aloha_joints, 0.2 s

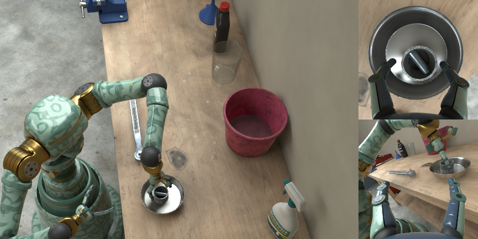R joints 27 51 -3 128 124 -58 62, 341 -99 112, 13 99 -7, 96 -14 -24, 83, tips 0 -50 96, 0 49 97. L joints 133 28 -119 101 -77 62 -38, 465 56 51, 31 -8 -95, -26 -97 0, 65, tips 0 38 96, 0 -38 97. Torso joints 255. Camera 895 -532 1567, -30 47 -83, 82 58 3
[2.322, 0.490, -2.082, 1.765, -1.339, 1.087, -0.667, 0.79, 0.000, 0.038, 0.096, 0.000, -0.038, 0.097, 0.473, 0.893, -0.045, 2.231, 2.170, -1.008, 1.083, 1.00, 0.000, -0.050, 0.096, 0.000, 0.049, 0.097, 0.255]

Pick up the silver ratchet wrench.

[2.322, 0.490, -2.082, 1.765, -1.339, 1.087, -0.667, 0.79, 0.000, 0.039, 0.096, 0.000, -0.039, 0.097, 0.473, 0.893, -0.046, 2.231, 2.170, -1.008, 1.083, 1.00, 0.000, -0.049, 0.096, 0.000, 0.049, 0.097, 0.255]
